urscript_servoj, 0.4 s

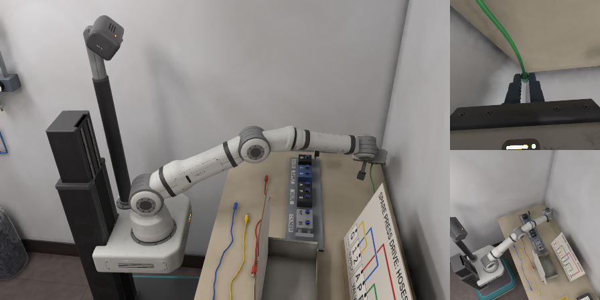R joints -8 60 42 46 55 100, 868 244 65, 36 64 -68, -91 41 -10, 13. Torso joints 322. Base. Camera 438 -1088 965, -8 84 -54, 100 7 -5
servoj([-0.1382, 1.0475, 0.7387, 0.7962, 0.9557, 1.7434])
rq_move(226)
set_torso([0.322])
set_base([0.000, 0.000, 0.0000])

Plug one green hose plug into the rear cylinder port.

servoj([-0.1561, 0.8540, 0.8409, 0.7245, 0.9877, 1.4700])
rq_move(255)
set_base([0.000, 0.000, -0.0001])
